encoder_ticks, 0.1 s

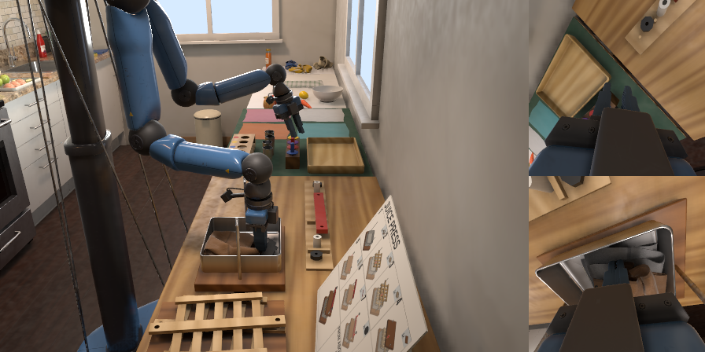R joints 33 -5 95 4 -90 -13, 354 -378 59, 2 6 -100, -34 -94 -7, 2. L joints -1 10 95 3 -85 -68, 568 193 171, 33 -6 -94, -89 -35 -29, 23. Torso joints 842. Base. Camera 232 -1426 709, 12 91 -40, 99 -14 -3
2426,1990,3125,2091,1019,1898,2,2033,2157,3134,2082,1076,1271,23,842,0,0,2048

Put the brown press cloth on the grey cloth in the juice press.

2424,1988,3135,2092,1009,1901,1,2033,2157,3134,2081,1076,1271,23,842,0,0,2048
